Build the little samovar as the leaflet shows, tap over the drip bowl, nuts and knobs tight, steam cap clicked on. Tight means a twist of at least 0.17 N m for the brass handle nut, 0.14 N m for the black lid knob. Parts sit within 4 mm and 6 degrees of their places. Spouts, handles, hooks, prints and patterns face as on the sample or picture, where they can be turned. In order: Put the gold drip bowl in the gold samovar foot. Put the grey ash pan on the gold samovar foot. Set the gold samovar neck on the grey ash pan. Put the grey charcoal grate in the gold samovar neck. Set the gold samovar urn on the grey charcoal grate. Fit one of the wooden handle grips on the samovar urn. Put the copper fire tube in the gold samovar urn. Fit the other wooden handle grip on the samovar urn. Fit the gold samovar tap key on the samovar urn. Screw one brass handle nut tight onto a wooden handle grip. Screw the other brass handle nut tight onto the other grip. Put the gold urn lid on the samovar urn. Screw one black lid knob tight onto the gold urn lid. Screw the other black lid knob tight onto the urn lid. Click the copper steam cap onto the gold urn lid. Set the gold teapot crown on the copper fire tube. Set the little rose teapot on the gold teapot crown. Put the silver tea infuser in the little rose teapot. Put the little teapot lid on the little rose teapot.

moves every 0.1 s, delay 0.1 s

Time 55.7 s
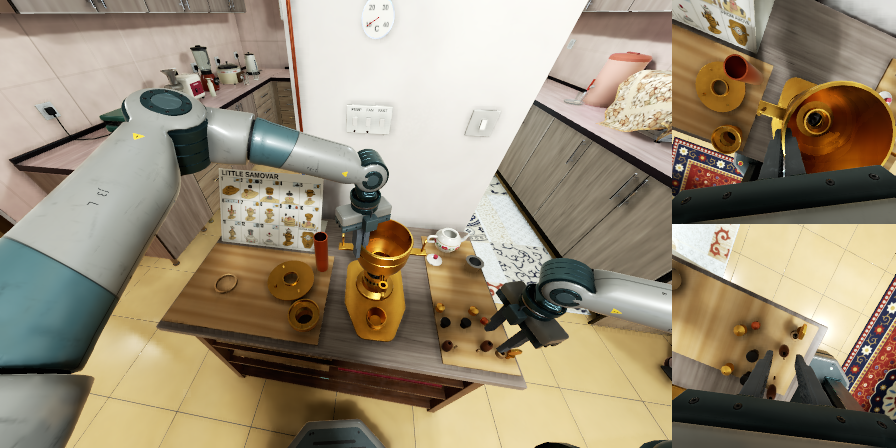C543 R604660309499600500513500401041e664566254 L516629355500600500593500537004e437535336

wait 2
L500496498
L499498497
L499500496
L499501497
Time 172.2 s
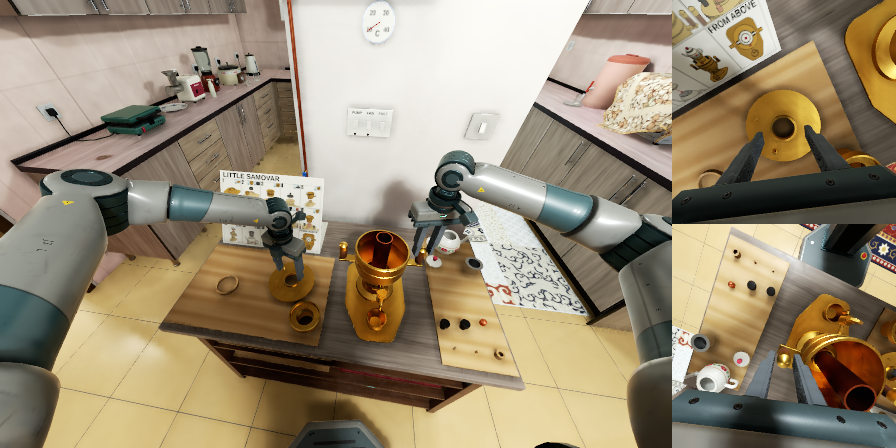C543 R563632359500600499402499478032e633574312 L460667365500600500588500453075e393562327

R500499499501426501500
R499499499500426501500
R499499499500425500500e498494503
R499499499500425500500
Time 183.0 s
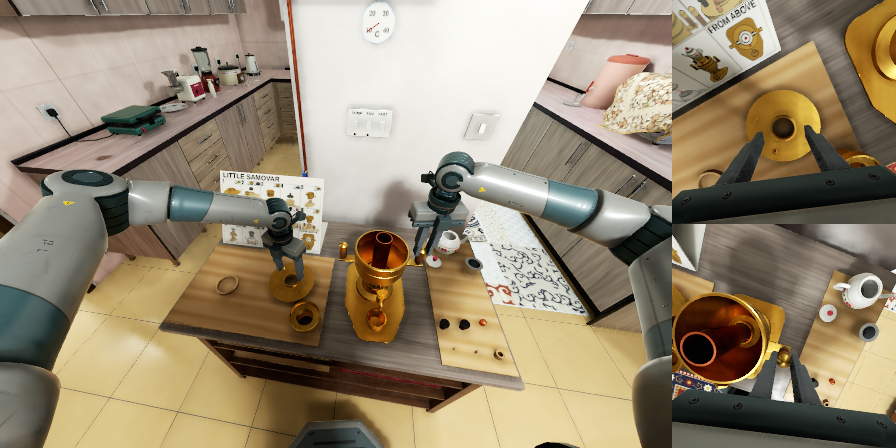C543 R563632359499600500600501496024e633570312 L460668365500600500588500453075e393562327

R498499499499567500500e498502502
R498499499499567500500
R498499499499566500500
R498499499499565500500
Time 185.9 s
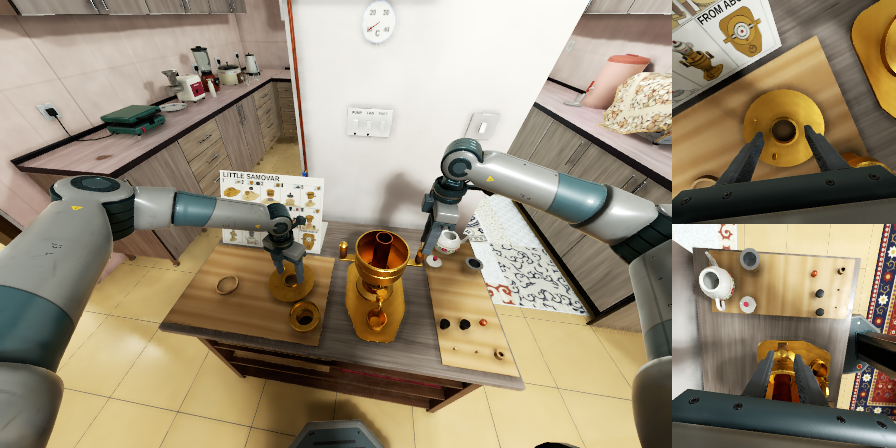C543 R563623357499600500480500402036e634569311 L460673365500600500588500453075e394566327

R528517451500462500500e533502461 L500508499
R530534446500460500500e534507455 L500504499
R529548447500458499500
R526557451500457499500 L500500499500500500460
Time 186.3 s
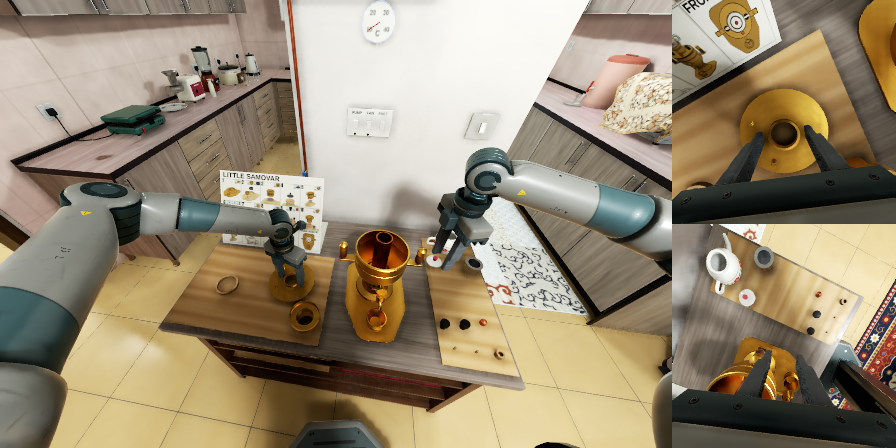C543 R571626344499600500519500402044e644568300 L460677365500600500588500453075e394569328

R522563458500457500500 L499499499500500500460
R518566464499457500500 L499499499500500500460
R513564473500459500500 L499499499500500500490
R509558481500461500500 L499499499500500500490
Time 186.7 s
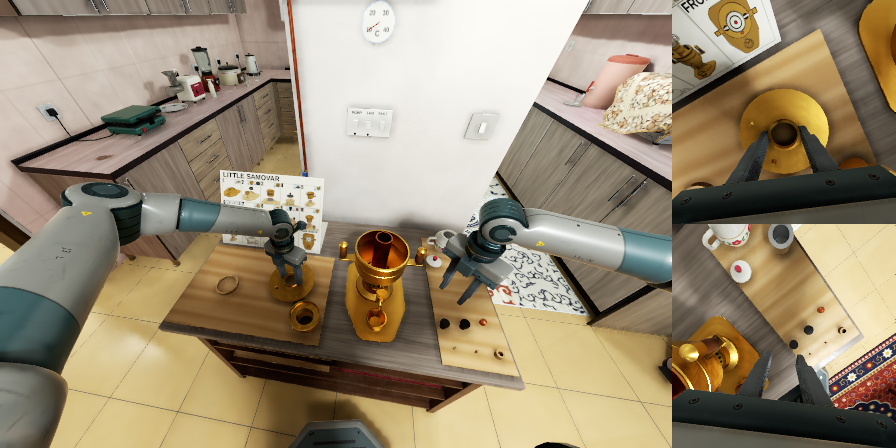C543 R579645330500600500562500421044e652573286 L460677365500600500588500453058e395569328

R505547489500464500500 L499499499500500500490
R502536494500467500500
R500521497500477500500
R500510498
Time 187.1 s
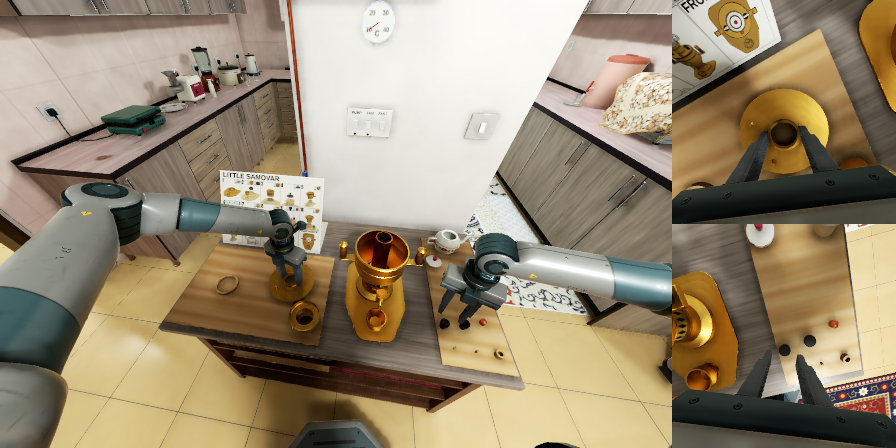C543 R582662326500600500588500453044e653578282 L460677365500600500588500453058e394569328

hold
hold
R499499499
hold
hold
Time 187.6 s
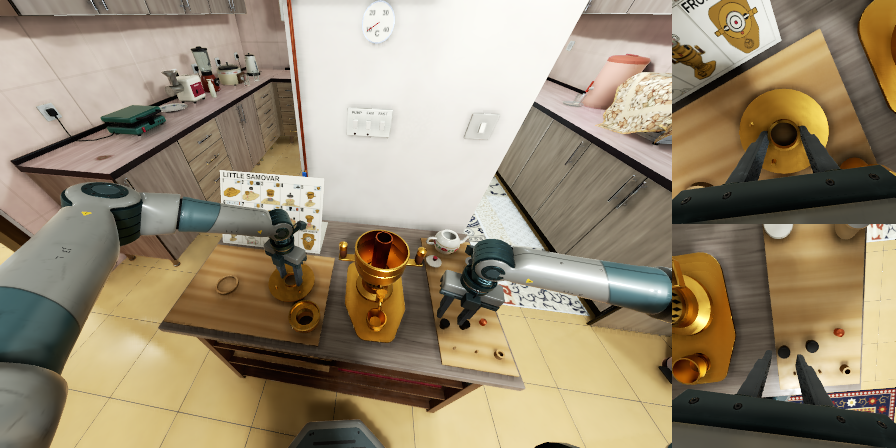C543 R582665325500600500593500462044e653579282 L460677365500600500588500453058e395569328

hold
R499508499501499499500 L499485499500499500500
R499517499e496507504 L500469499500498500500
R499524498e495508505 L502448499501494500500
R500525498 L505433498500491500500
R500521499 L510424498500488500500
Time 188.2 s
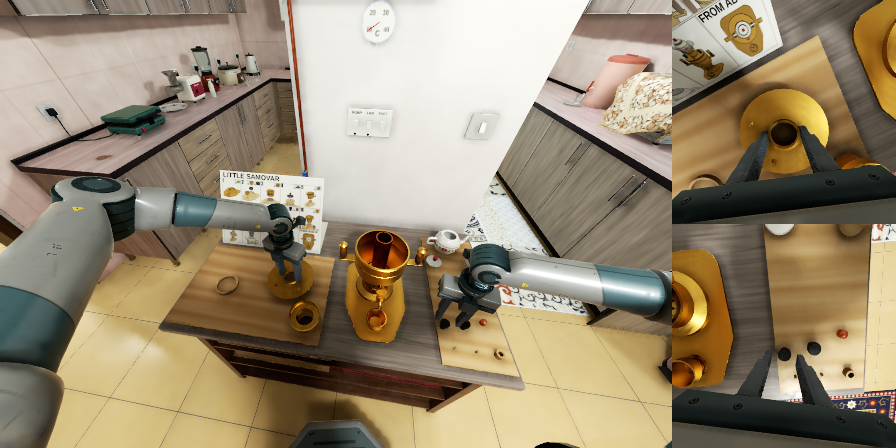C543 R582670325500600500593500463044e652581283 L460670365500600500589500455058e393564327

R500516499 L515420498500486500500e503453501
R499509499 L521420497500484500500e510454503
L528421497500483500500e516455504
L536425496500483500500e524458506
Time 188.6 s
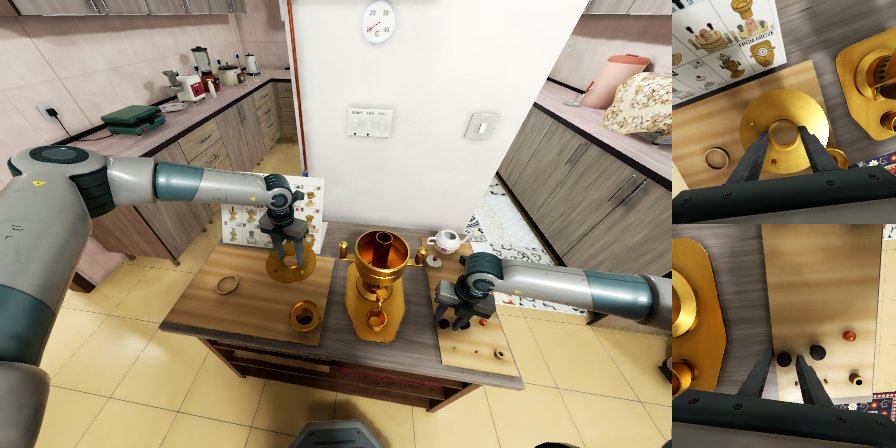C543 R582676325500600500593500463044e651583283 L464646365500600500595500469058e393550327

R500500499500500500460 L543430497500482500500e533460508
R500500499500500500460 L550436496500482500500e540463509
R500499499500500500464 L557441496500482500500e548466510
L563448495500482500500e555471510
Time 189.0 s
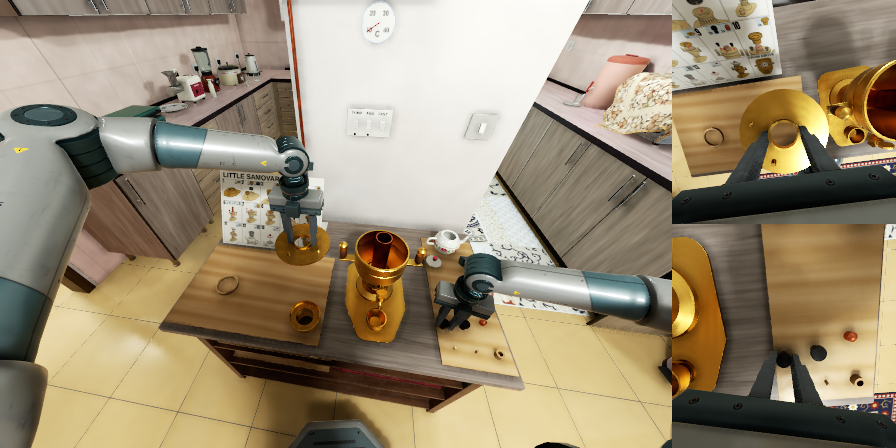C543 R582676325500600500593500463025e651584283 L477624364500600500599500488058e402537330

L568455495500482499500e561476510
L573464495501482499500e567481509
L576472495501482499500e571485507
L578483495501482499500e575491505
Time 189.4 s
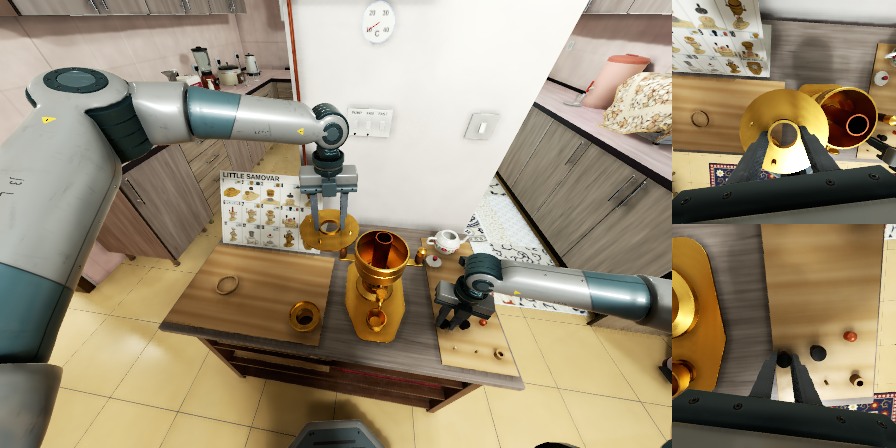C543 R582676325500600500593500463025e651583283 L498609363500600500600500508058e420527333

L577492495500483499500
L569503495501484499500
L558511496501485499500
L540518497501486499500
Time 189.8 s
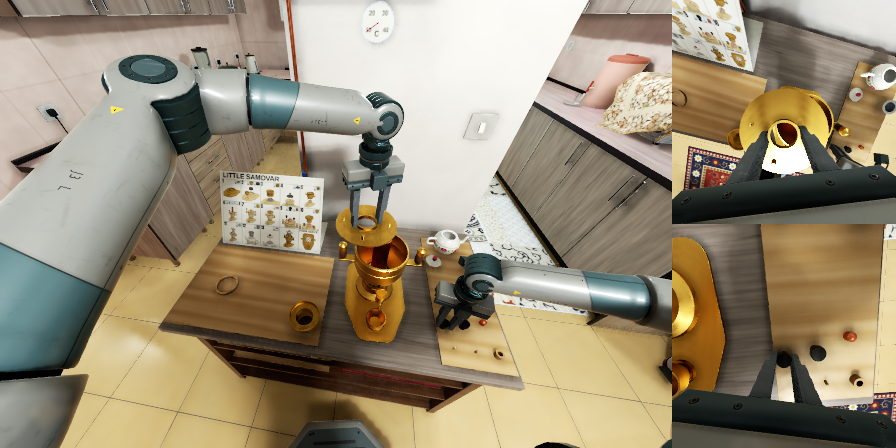C543 R581676325500600500593500463025e651583283 L522605362500600500596500527058e443526334

L524520498500488499500
L511515498
hold
L500501498501499500500
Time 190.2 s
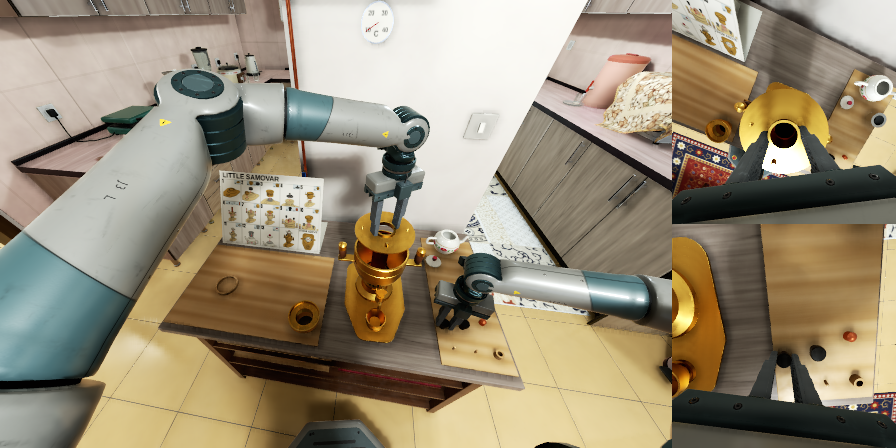C543 R581676325500600500593500463025e650584283 L533612362500600500591500540058e453530334

R499499499
hold
L499498499500500500500
L498500499
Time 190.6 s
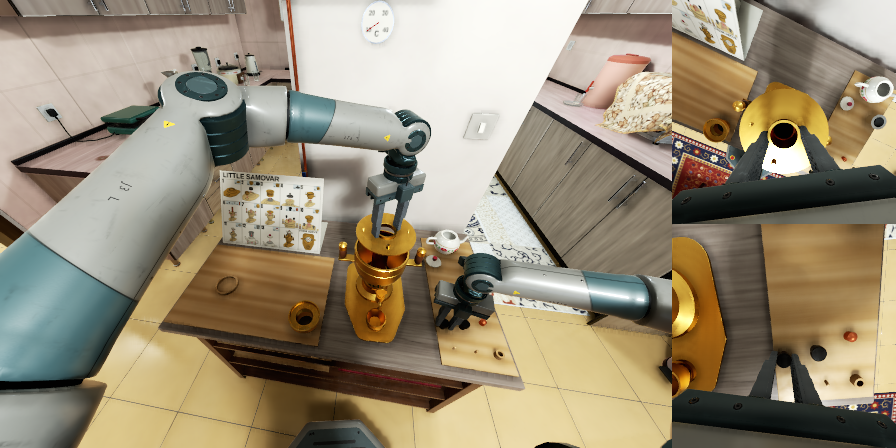C543 R581676325500600500593500463025e651584283 L534612362500600500591500541058e454530334

L498502499
L498503499
L498504499
L498505499
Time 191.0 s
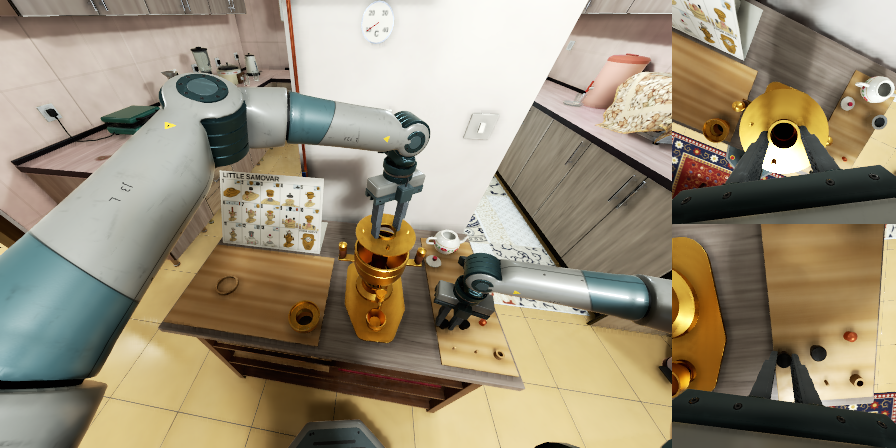C543 R581676325500600500593500463025e651584283 L533613362500600500591500541058e454530334

L498505499
L499505499
L499505499
L499505498
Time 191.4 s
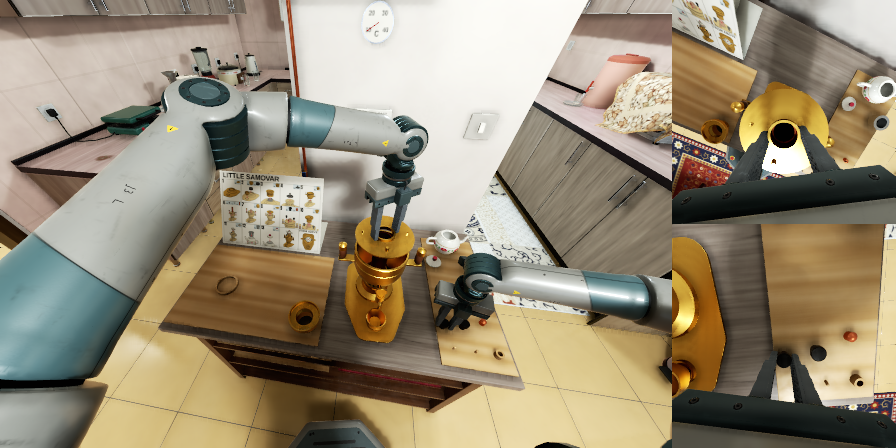C543 R581676325500600500593500463025e651584283 L533615362500600500591500541058e453532335

L499505498
L499505498
L499505499
L499505499
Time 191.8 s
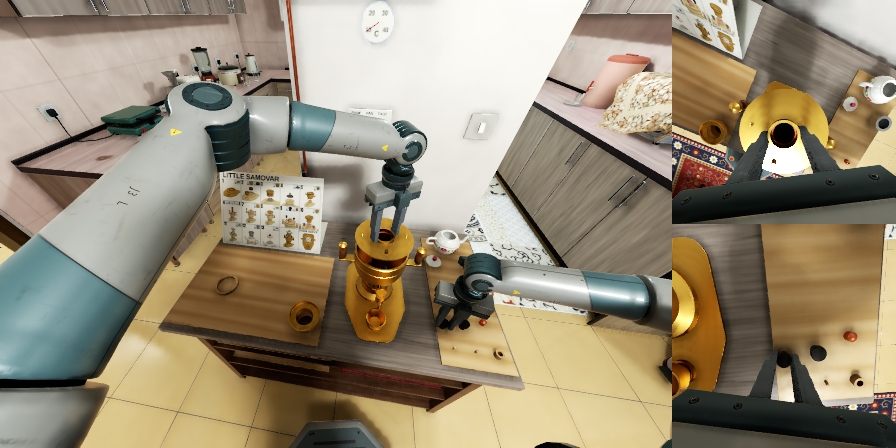C543 R581676325500600500593500463025e651584283 L533618362500600500591500541058e454533335

L499505499
L499505498
L499505498
L499505498
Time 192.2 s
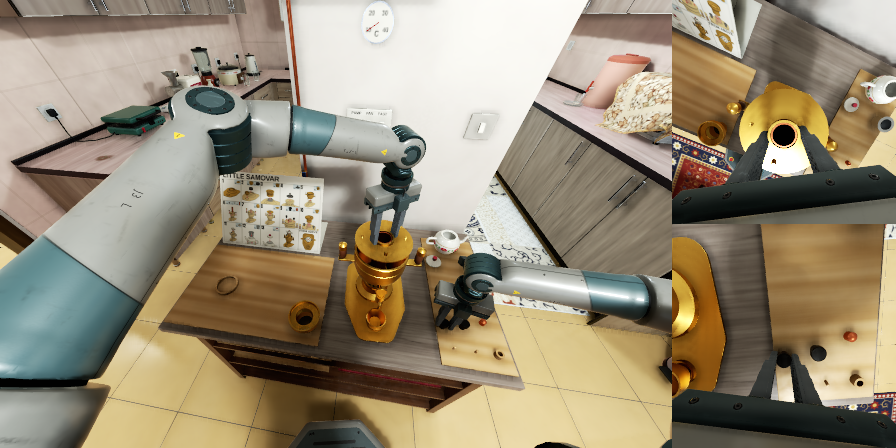C543 R581676325500600500593500463025e651584283 L533620362500600500591500541058e454534335

L499505499
L499505499
L499505499
L499505499
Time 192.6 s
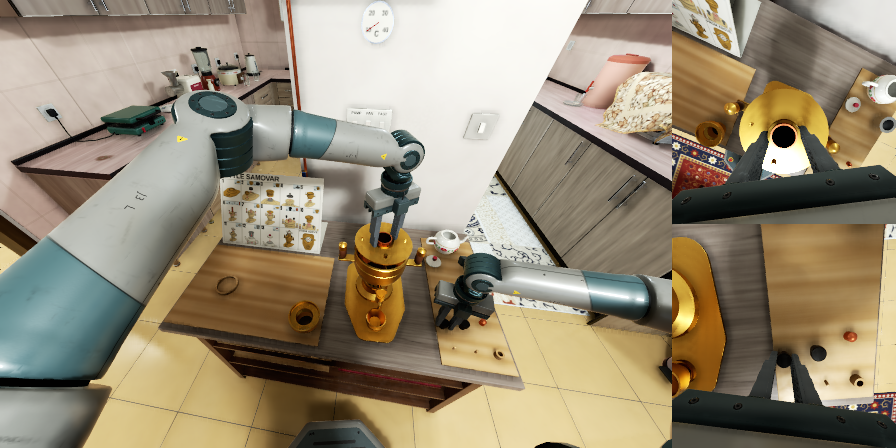C543 R581676325500600500593500463025e651584283 L533622362500600500591500541058e454536335

L499505498
L499505498
L499505498
L499505498
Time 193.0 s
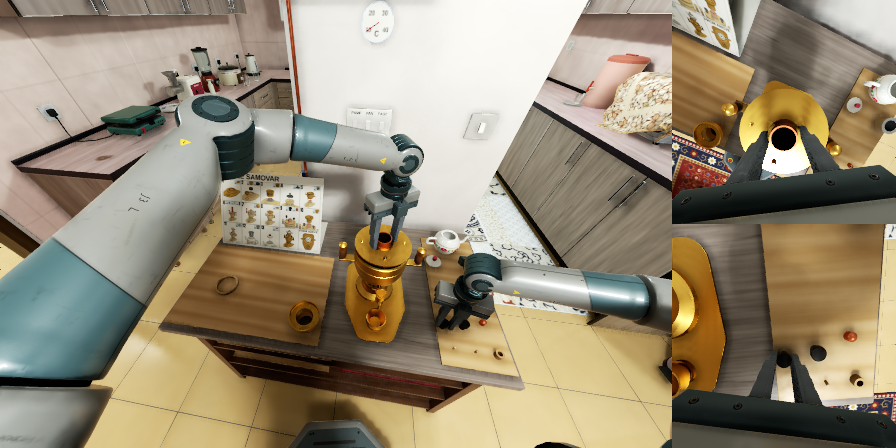C543 R581676325500600500593500463025e651584283 L533625362500600500591500541058e454537336

L499505498
L499505499
L499505499
L499505499
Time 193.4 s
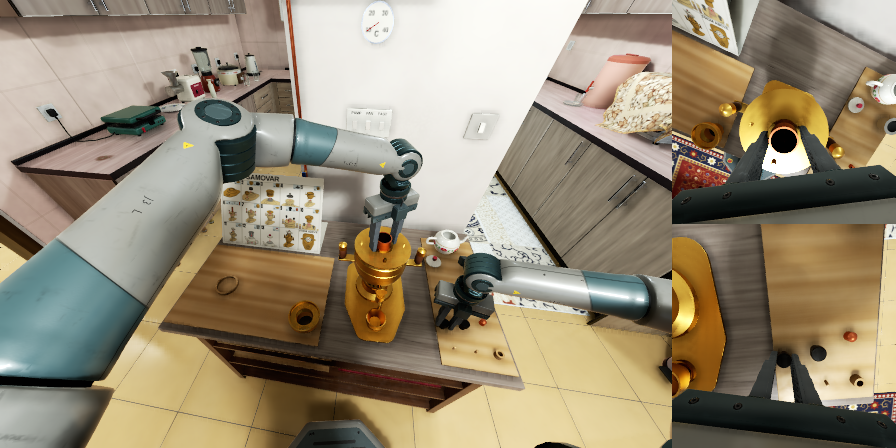C543 R581676325500600500593500463025e651584283 L533627362500600500591500541058e454538336

L499505499
L499504499
hold
hold
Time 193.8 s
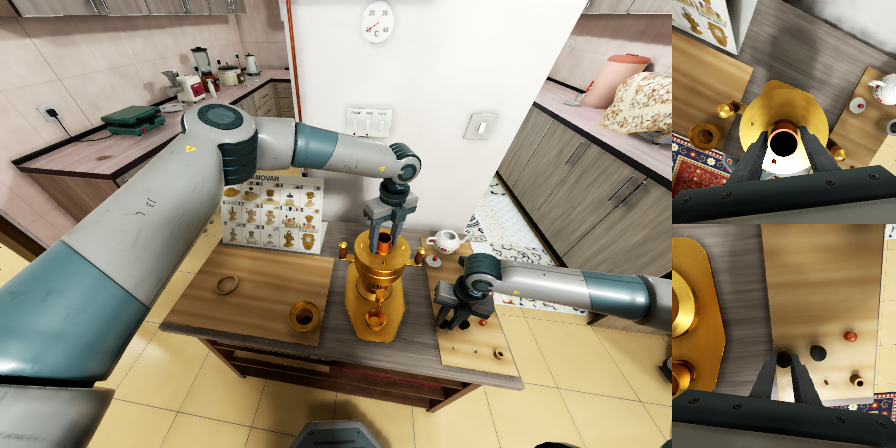C543 R581676325500600500593500463025e651584283 L533629362500600500591500541058e454540336

L499498499
hold
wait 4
L499499498500500500511
hold
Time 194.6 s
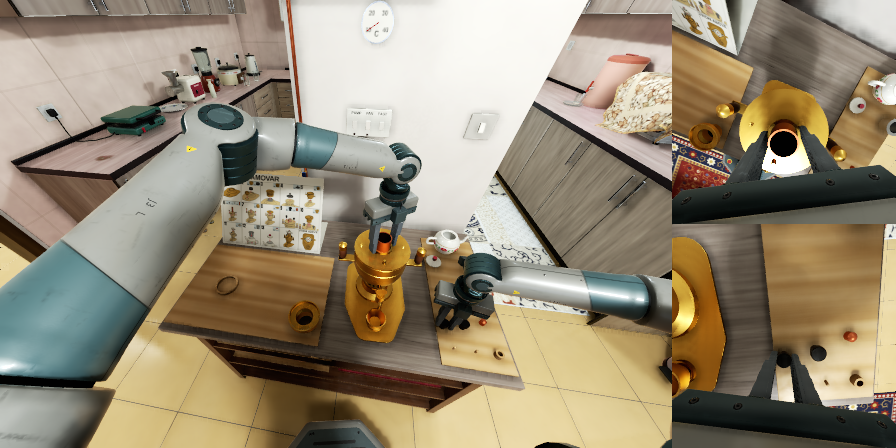C543 R581676325500600500593500463025e651584283 L533629362500600500591500541058e454540336

hold
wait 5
L498499499
hold
hold
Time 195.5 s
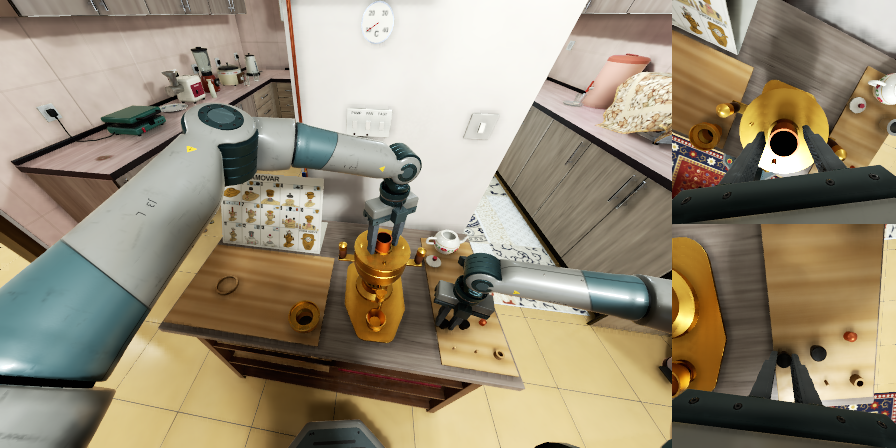C543 R581676325500600500593500463025e651584284 L533629362500600500591500541069e455540336

L498485499
R499497499 L498471498499499500500
R499485499500499500500 L497459498497497498500
R498471499500498500500 L493457497494493497500
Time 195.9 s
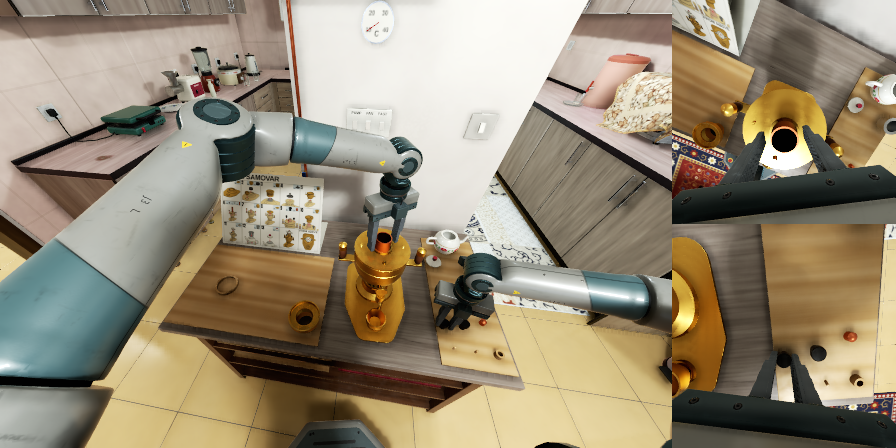C543 R581676325500600500593500463025e651584283 L533624362500600500591500542069e454538336

R495452501500493500500 L481464498490488494500
R490439504500488500500 L468473498486483492472
R484430508500484500500 L455487499483480489500
R477427512500481500500 L447499500481477486500
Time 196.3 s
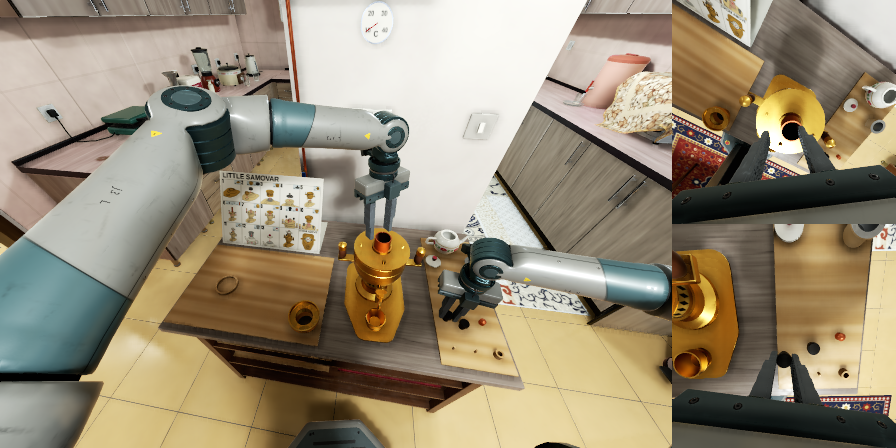C543 R579661326500600501596500471025e651579284 L527613362507599489584500554040e446534336

R470428516499479499500 L444508501481476484500e419532499
R464432519499478499500 L444515502481474482500e417538494
R459436523500477499500e470479550 L446520502482474481500
R455440525500476500500e465478552 L448524503483474479500
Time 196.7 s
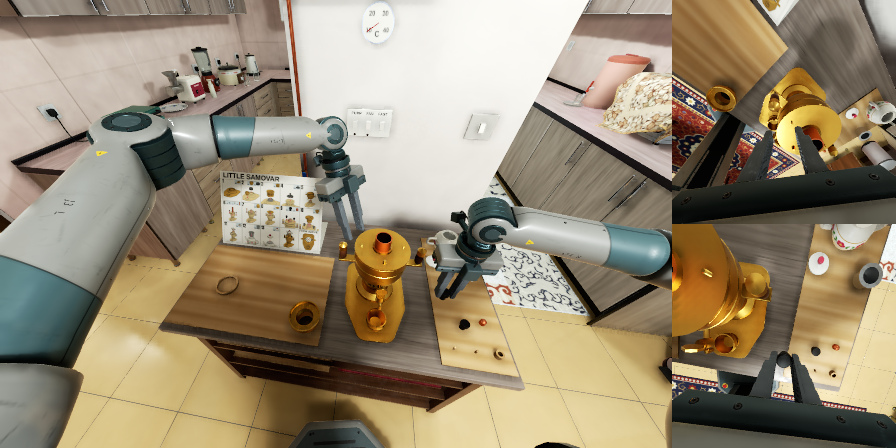C543 R571639332500600500600500493025e648572293 L510616362529592474567499574041e421543336

R450444528500476500500 L451529503485474478500
R446448530500475500500 L455533504487474477500
R443453532500475500500 L464537504489474477500
R441458534500475500500 L476540504491475477500
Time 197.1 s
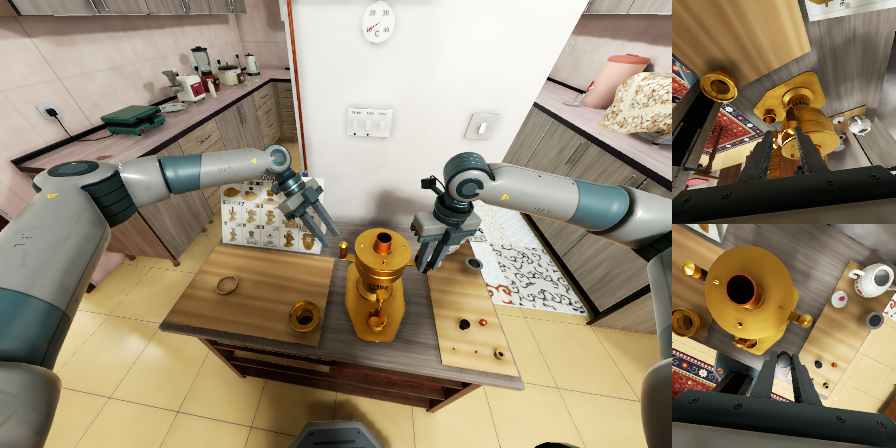C543 R556622341500600500598500520025e636565310 L496625364558577473543500590041e395559328

R438465535500476500500 L496540503493476478500
R436471536501476500500e437477545 L515538502495478479500
R436481536501477500500e437474539 L530533500496483484500e493541483
R438491536501477500500e439479534 L537528498498488488500e511539495
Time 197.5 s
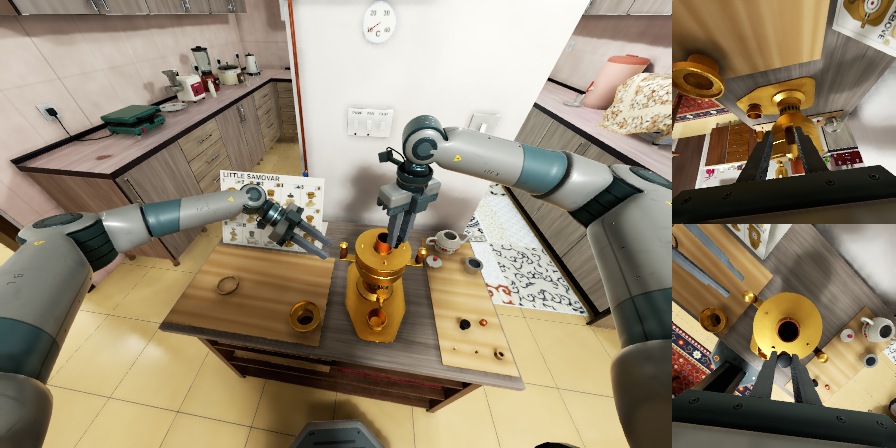C543 R536611352500600500589500546025e618560326 L495638365580558485518500598041e381578318

R448506531501479501500 L535521497499493493500
R459517524501480501500 L528515497
R474524515501482501500 L518508498
R486525508501485500500
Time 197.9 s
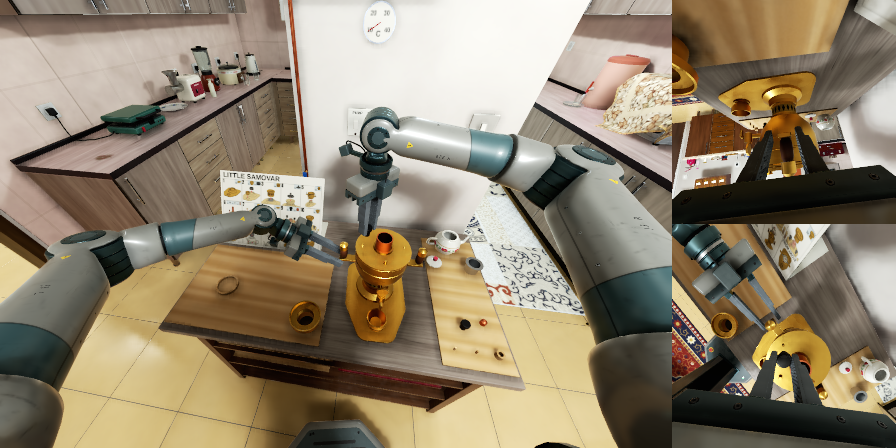C543 R520612362500600500575500566025e601555335 L505645364585551491510500599041e384588317

R494518503501490500500
hold
L501499498
L501499498500500500460
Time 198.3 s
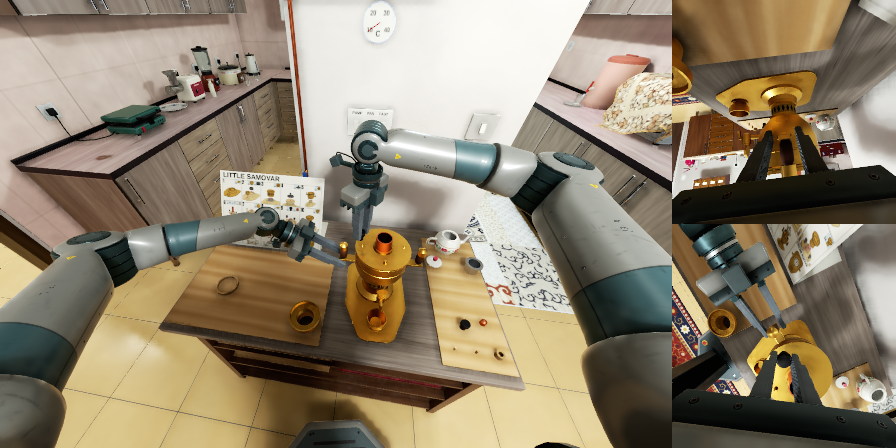C543 R517618364500600500568500574025e597559336 L506646364586551491510500600041e385589317

hold
hold
hold
hold
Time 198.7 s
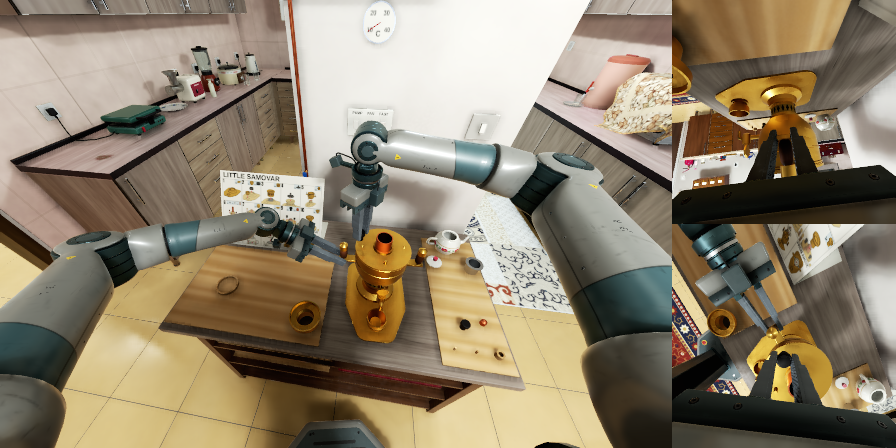C543 R517618364500600500568500574025e597559336 L507646364586551492510500600024e385589317

hold
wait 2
R502499499
hold
hold
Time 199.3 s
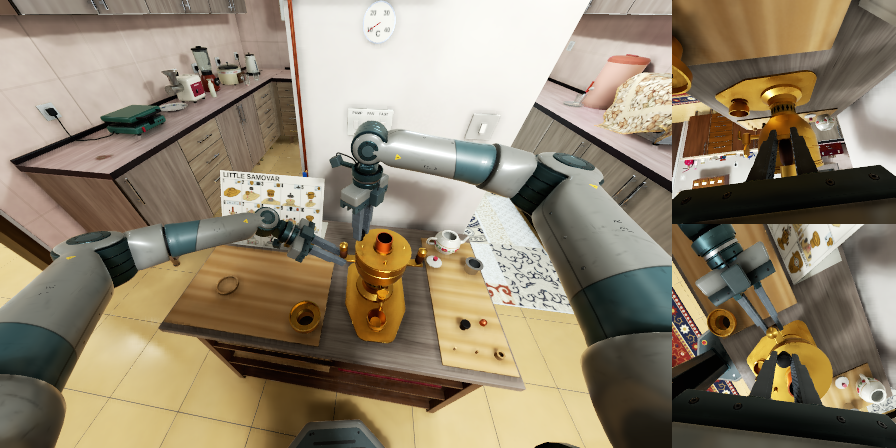C543 R517618364500600500568499574025e597559336 L507646364586551492509500600024e385589317

R501499498
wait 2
R501499498
R502501497
R503502496500500501500
R504503496
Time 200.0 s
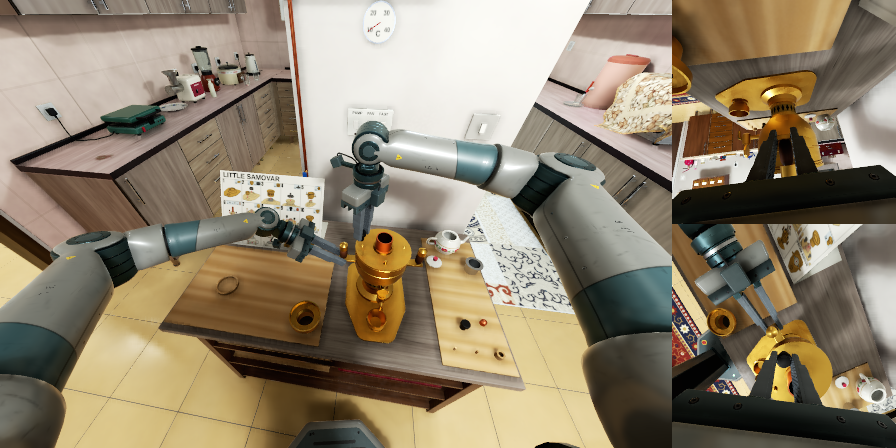C543 R518618363500600500568499574025e598559336 L507646364586551492509500600024e385589317

R504503496
R503504496
R503505496
R502505496
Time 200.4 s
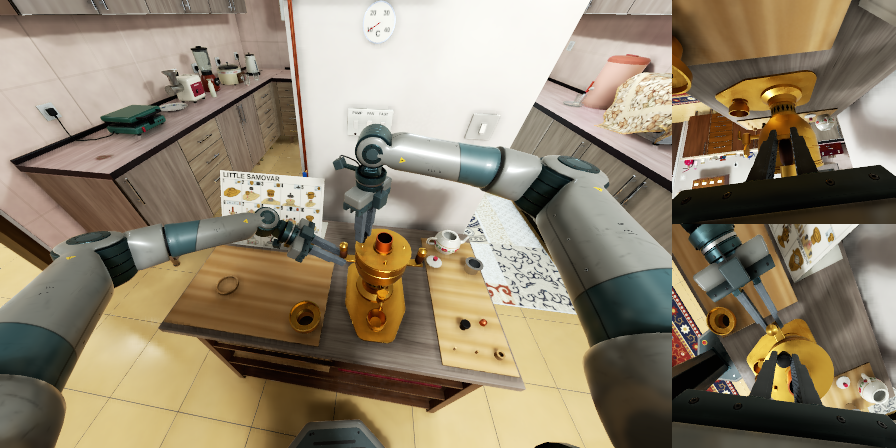C543 R519620363500600500568500574025e599560335 L506646364586551492509500600024e385589317

R502505497
R501505498
R500506498
R500506499
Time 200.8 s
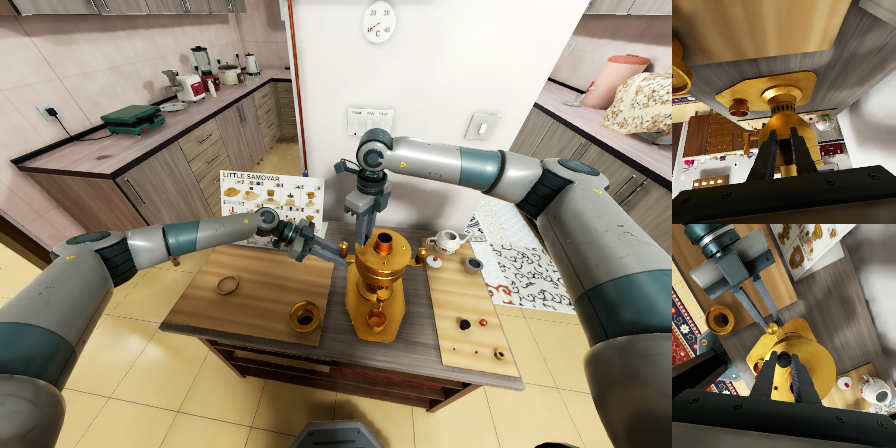C543 R519622362500600500568500574025e600561335 L506646364586551492509500600024e385589317

R500506499
R500505499
R500505499
R500505498
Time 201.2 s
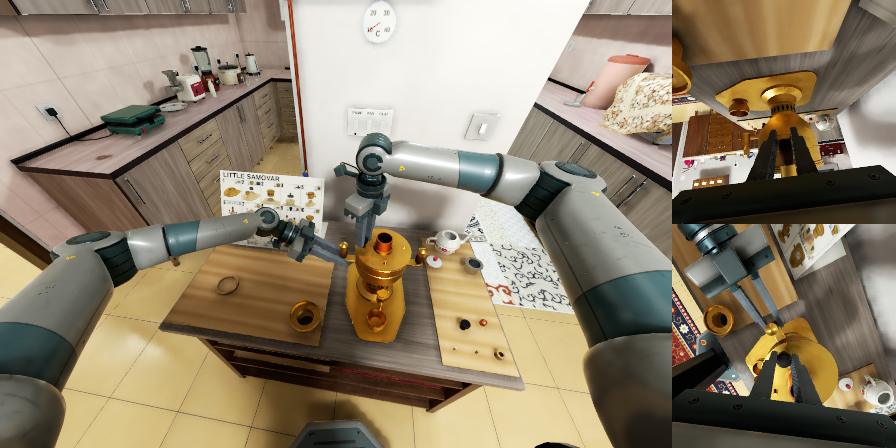C543 R519624362500600500568500574025e600563335 L506646364586551492509500600024e385589317

R500505498
R500499498 L500499499500500500500
hold
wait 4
R500499498500522501500
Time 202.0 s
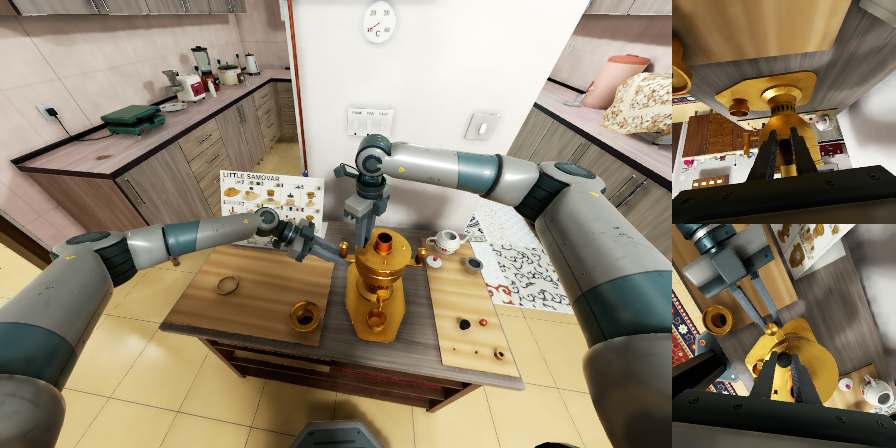C543 R519624362500600501568500574025e600563335 L506646364586551492509500600024e385589317

R500500498500543501500
R500500499500561501500
R500500499499568501500
R500500499499570501500
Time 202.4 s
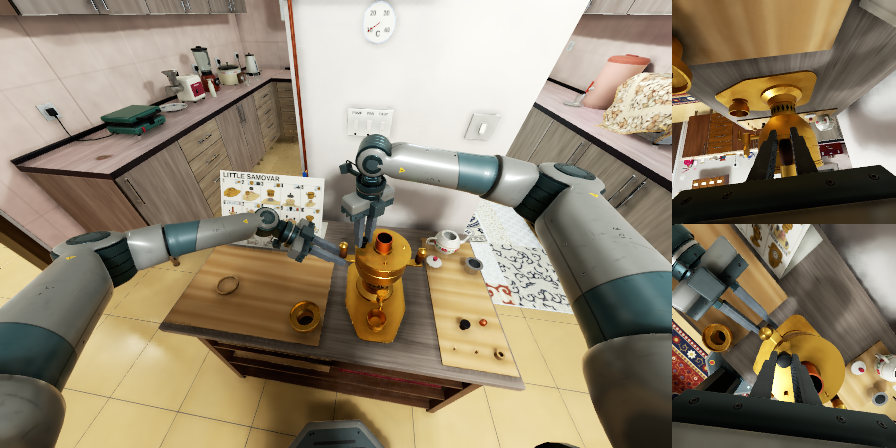C543 R519624362500600501589500546025e600563335 L506646364586551492509500600024e385589317

R500500499499571501500
R500500499499571501500
R500500499500571501500
R500500499500571501500
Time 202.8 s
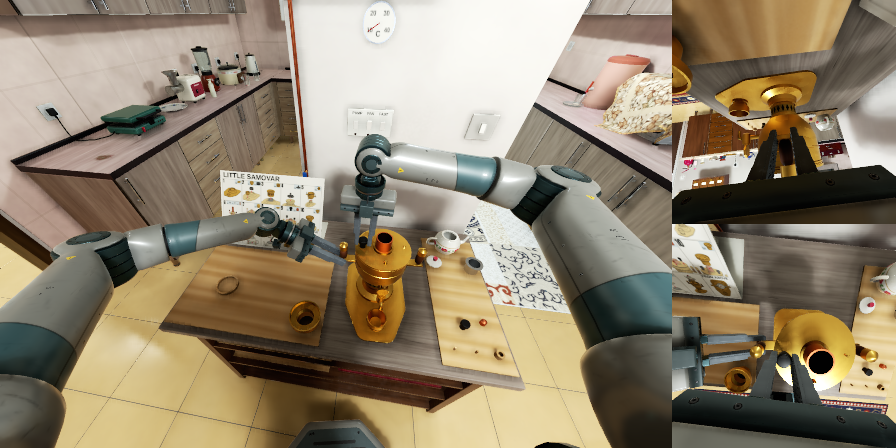C543 R519624362500600500596500471025e599565335 L506646364586551492509500600024e385589317

R500500499500571501500
R500500499500571501500
R500500499500571501500
R500500499500571501500e502503499
